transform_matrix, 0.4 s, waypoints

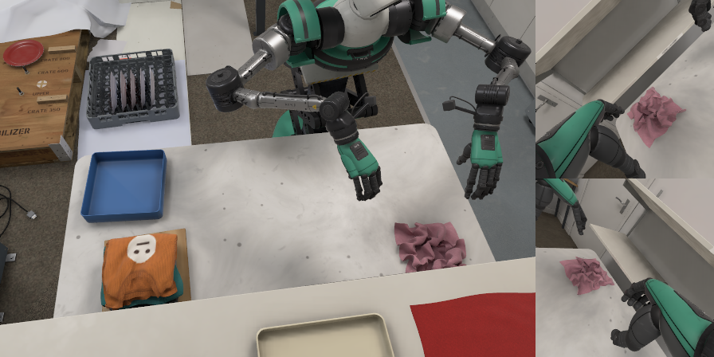R 605 -197 215, 14 4 -99, 93 33 14, 52, tips 15 13 124, 21 80 125, 4 80 125, -12 81 122, -27 83 110. L 650 91 186, 13 -5 -99, -92 36 -14, 96, tips 15 12 123, 21 -106 124, 4 -106 125, -13 -107 122, -28 -104 102. Base. Camera 1052 -593 1093, -51 16 -85, 28 96 2
right matrix: -0.328 0.935 0.137 0.605 0.945 0.325 0.041 -0.197 -0.006 0.143 -0.990 0.215; gripper: 0.052; thumb: 0.015 0.013 0.124; index: 0.021 0.080 0.125; middle: 0.004 0.080 0.125; ring: -0.012 0.081 0.122; little: -0.027 0.083 0.110
left matrix: -0.358 -0.924 0.134 0.650 -0.934 0.355 -0.046 0.091 -0.005 -0.142 -0.990 0.186; gripper: 0.096; thumb: 0.015 0.012 0.123; index: 0.021 -0.106 0.124; middle: 0.004 -0.106 0.125; ring: -0.013 -0.107 0.122; little: -0.028 -0.104 0.102
base: 0.000 0.000 0.000

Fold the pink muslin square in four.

right matrix: -0.328 0.935 0.137 0.605 0.945 0.325 0.044 -0.199 -0.003 0.144 -0.990 0.215; thumb: 0.015 0.014 0.124; little: -0.027 0.083 0.109
left matrix: -0.358 -0.924 0.134 0.650 -0.934 0.355 -0.043 0.090 -0.008 -0.141 -0.990 0.186; middle: 0.004 -0.106 0.126
base: 0.000 0.013 0.004
